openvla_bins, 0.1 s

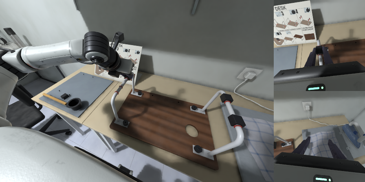R 583 78 240, 44 20 87, 73 48 -48, 80. L -48 -85 495, 23 12 97, 94 24 -25, 27. Base. Head 22 45. Camera 502, 0 -71 -70

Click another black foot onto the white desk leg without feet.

128 128 128 128 128 128 160 128 126 126 128 128 128 0 128 128 128 128 128
